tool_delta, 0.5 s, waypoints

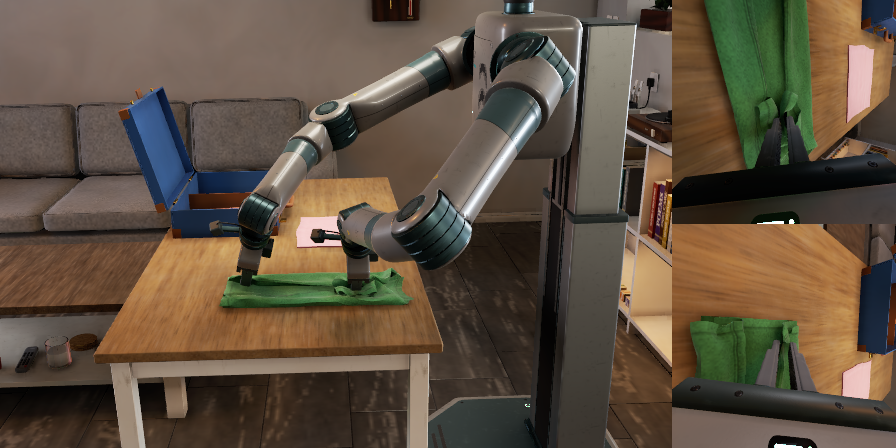R -229 671 1631, -21 78 58, 13 -57 81, 17. L 30 668 1576, -1 77 64, -2 -64 77, 11. Base. Camera 701, -1 32 95, 100 2 0

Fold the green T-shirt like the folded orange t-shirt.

R500501492500501500499 L500500490500501500508 B500500500
